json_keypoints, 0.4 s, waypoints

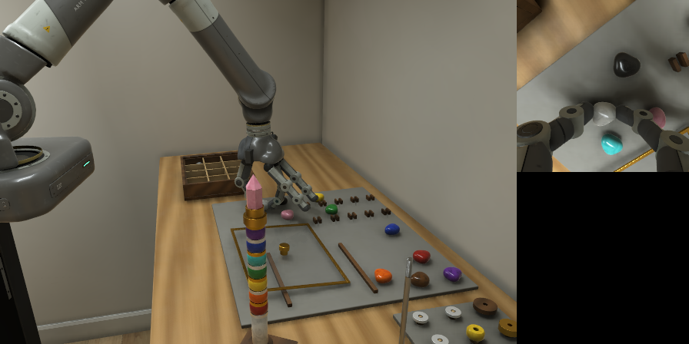R 534 251 40, 2 -1 -100, 90 -42 3, 25, tips 0 -23 176, 30 126 156, 0 25 177, -30 126 155. Base. Camera 555 -752 486, -3 94 -35, 100 2 -3
{"arm": {"points": [531.4, 251.9, 159.9, 513.9, 260.2, 39.3, 554.5, 241.1, 40.5], "thumb": [0.0, -23.0, 175.8], "index": [30.3, 126.0, 155.7], "middle": [0.0, 25.2, 176.7], "ring": [-30.3, 126.3, 155.4]}, "base": [0.0, 0.0, 0.000]}

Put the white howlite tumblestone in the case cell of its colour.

{"arm": {"points": [505.0, 299.1, 210.6, 494.4, 303.6, 90.2, 521.1, 290.2, 91.1], "thumb": [0.0, -9.7, 171.0], "index": [30.3, 126.1, 155.6], "middle": [0.0, 10.0, 171.5], "ring": [-30.3, 125.8, 155.8]}, "base": [0.1, 0.0, 0.000]}
